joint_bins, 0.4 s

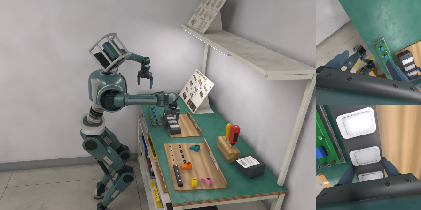R joints 95 18 -110 83 -83 72 153, 496 -56 34, 0 1 -100, 100 1 0, 74. L joints 134 66 -117 127 -68 91 -77, 337 260 213, 0 0 -100, 72 -70 1, 110. Torso joints 340. Base. Camera -8 -1767 997, 20 88 -42, 98 -20 5

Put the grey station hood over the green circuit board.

138 132 133 135 133 136 128 150 128 128 128 128 128 128 128 255 128 128 128 128
